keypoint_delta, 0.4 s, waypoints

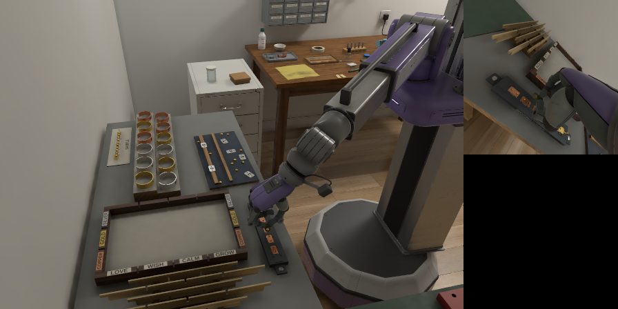R 76 614 593, 0 100 1, -96 0 -28, 0, tips 18 36 104, 19 57 104, 7 34 80, -8 30 72, -17 31 64. Base. Camera 652, -1 56 83, 100 1 0

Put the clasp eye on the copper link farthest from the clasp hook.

R518517448499500499499499498t499500499i500497498m500500500r500500499l501500501 B500500500
